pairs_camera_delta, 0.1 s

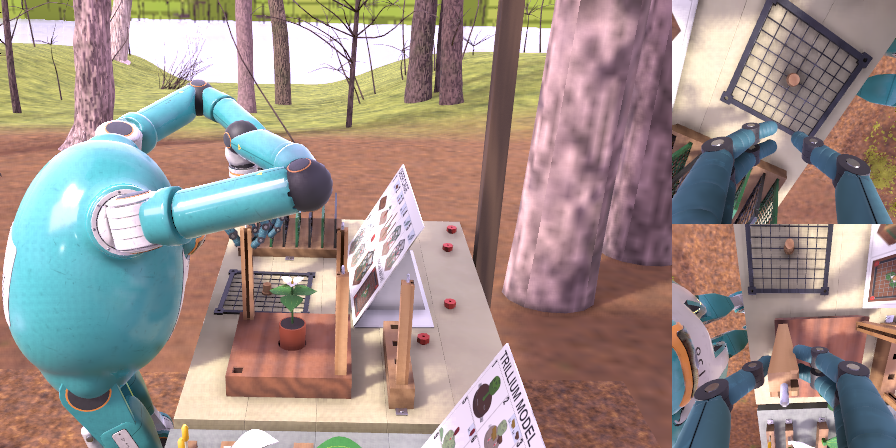R -196 34 1717, -1 91 41, 100 0 1, 19, tips 0 -19 145, 12 18 147, -12 18 147. L -185 19 2005, -2 92 39, -91 14 -39, 15, tips 0 17 146, 12 -15 147, -12 -15 147. Base. Camera 974, 2 -91 -40

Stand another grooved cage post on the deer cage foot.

R: position x=+0 y=-4 z=-2 grip=+4 thumb thumb_x=+0 thumb_y=-1 thumb_z=+0 index index_x=+0 index_y=+3 index_z=+0 middle middle_x=+0 middle_y=+3 middle_z=+0 | L: position x=+0 y=+0 z=+0 grip=+1 thumb thumb_x=+0 thumb_y=+0 thumb_z=+0 index index_x=+0 index_y=-1 index_z=+0 middle middle_x=+0 middle_y=-1 middle_z=+0
